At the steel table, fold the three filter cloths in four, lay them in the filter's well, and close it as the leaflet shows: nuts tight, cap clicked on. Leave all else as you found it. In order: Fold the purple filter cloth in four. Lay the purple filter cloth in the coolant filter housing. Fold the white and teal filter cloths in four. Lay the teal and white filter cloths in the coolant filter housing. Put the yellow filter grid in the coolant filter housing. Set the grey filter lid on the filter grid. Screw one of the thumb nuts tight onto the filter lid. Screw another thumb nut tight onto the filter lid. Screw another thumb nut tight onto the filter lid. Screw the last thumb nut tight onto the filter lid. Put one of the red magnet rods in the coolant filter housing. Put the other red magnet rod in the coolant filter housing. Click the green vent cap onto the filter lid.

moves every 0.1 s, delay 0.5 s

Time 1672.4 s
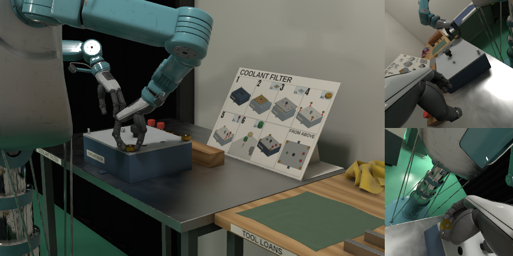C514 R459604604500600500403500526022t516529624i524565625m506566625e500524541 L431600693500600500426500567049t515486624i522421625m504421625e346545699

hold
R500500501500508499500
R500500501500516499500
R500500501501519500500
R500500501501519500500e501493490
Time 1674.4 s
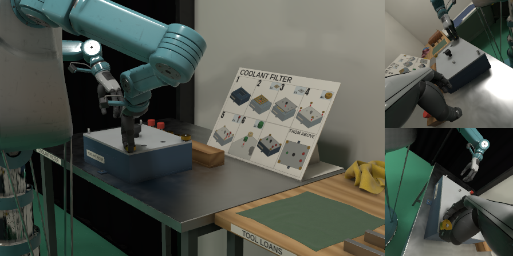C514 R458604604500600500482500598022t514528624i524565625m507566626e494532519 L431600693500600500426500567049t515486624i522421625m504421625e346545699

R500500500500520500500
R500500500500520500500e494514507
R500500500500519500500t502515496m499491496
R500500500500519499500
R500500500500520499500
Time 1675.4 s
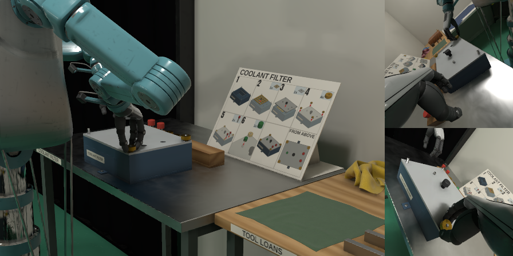C514 R458604605500600500549500587022t514528624i524565625m506566625e486549521 L431600693500600500426500567049t515486624i522421625m504421625e346545699

R500499500499519500500t502516495m500490496
R500499500499519500500
R500500501500519500500
R499500501500520500500
R499499503501519500500t502517495m499490496e466525508
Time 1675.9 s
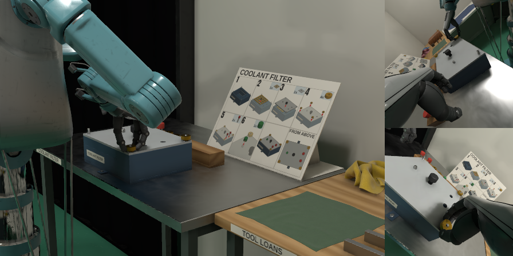C514 R458605605500600501580500560022t515528624i524565625m506566625e481558528 L431600693500600500426500567049t515486624i522421625m504421625e346545699

R499498503501516500500t502518495i499493498m499489496e435539496
R499499500500513499500t503520493i499493498m499488495e429535494
R500500499499512499500t504523492i499492498m499485494e442523501
R500500500499514499500e448516508
R500500500500517499500e447512513
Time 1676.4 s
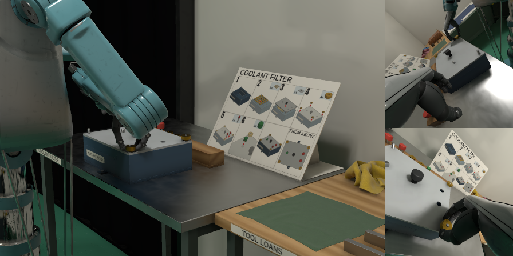C514 R458604605500600501596500528022t515528624i524565625m507566625e473566535 L431600693500600500426500567049t515486624i522421625m504421625e346545699

R500500499500513499500e462506511
Rt501520493m500486494
R500500500500501500500
Rt499519494i498492498m500487495
Rt499517495i498493498m500488496
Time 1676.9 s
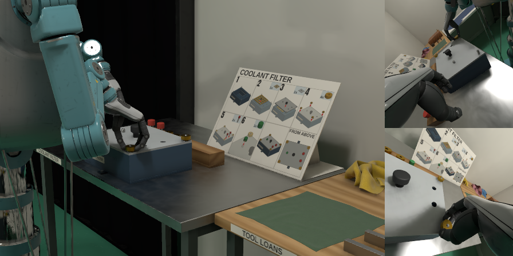C514 R458604605499600500600501505020t516530624i524564625m505567625e443580536 L431600693500600500426500567049t515486624i522421625m504421625e346545699

Rt500508498i499497499m500495498
Rt501500500i501500500m500500499
Rt500499500i500501500m500501500
Rt500498500i500501500m500501500
Rt500498500i500502500m500502500
Rt500496500i500504500m500504500
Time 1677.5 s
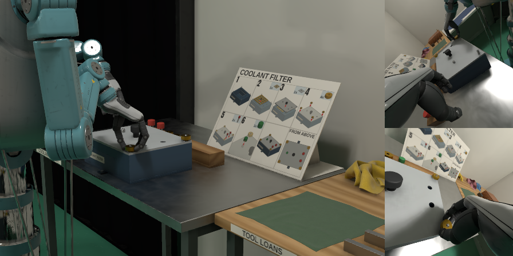C514 R458604605500600500600500492022t517529624i524565625m505567625e433582538 L431600693500600500426500567049t515486624i522421625m504421625e346545699

Rt499490500i500511500m500510500
Rt499490500i499511500m501508500
Ri499507500m501505500
Rt499496500
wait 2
R501499499
hold
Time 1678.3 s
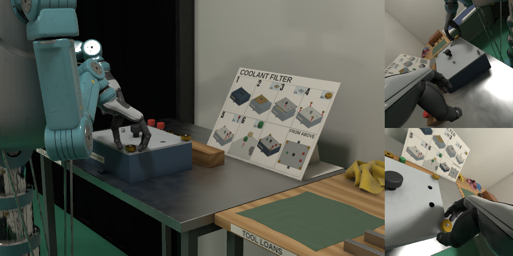C514 R458604605500600500600500493041t516520624i524575625m505577626e433582538 L431600693500600500426500567049t515486624i522421625m504421625e346545699

R501499499500489500500
R500500500500474500500e508498475
R500500500500465500500e511496467
R500500499500463500500
R500500500500462500500
R500500500501462500500
R500500500501463500500e539479470
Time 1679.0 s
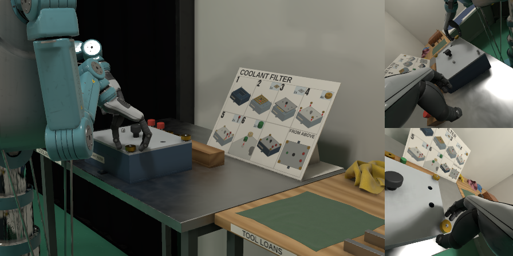C514 R458604605500600500600500499046t515516624i524577625m506578626e434582537 L431600693500600500426500567049t515486624i522421625m504421625e346545699

R500500500500463500500
R501500500500463500500
R501500500500462501500
R500500500500462501500
R500500500500463501500
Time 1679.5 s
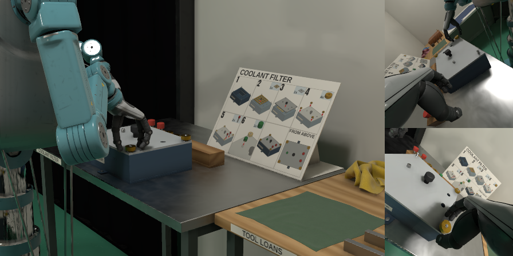C514 R458604605500600500579500562046t515516624i524577625m506578626e446577519 L431600693500600500426500567049t515486624i522421625m504421625e346545699

R501500500500463501500
R501500500500463501500
R501500500500463501500
R501500500500462501500
R501500501500462500500
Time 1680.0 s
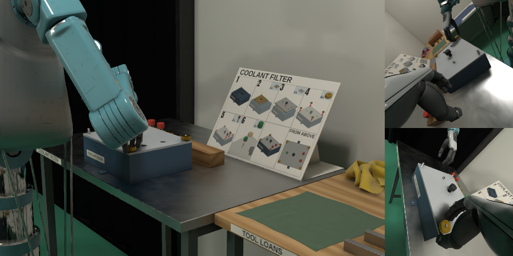C514 R458604605501600500521500598046t515516624i524577625m506578626e467563510 L431600693500600500426500567049t515486624i522421625m504421625e346545699

R500500501500463500500
R500500500500463501500
R500500500500462500500
R500500500500462500500
R500500501499462500500
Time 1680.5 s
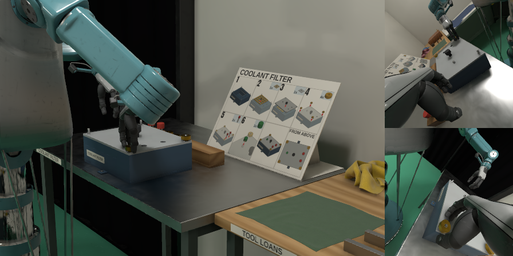C514 R458604605501600500460500592046t515516624i524577625m506578626e482551514 L431600693500600500426500567049t515486624i522421625m504421625e346545699

R500500501499462500500
R500500500500463499500
R500500500500463499500
R500500500500463500500e504492535
R500500500500463500500
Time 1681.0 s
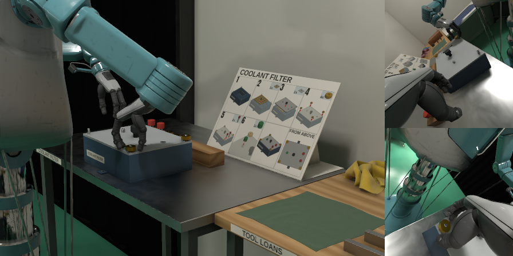C514 R458604605500600501408500539046t515516624i524577625m506578626e487550528 L431600693500600500426500567049t515486624i522421625m504421625e346545699

R501500500500463499500
R500500500500463499500e498492531
R499500501500463499500e502483532
R499500501500462500500e504475533
R500500500499463500500e503471532
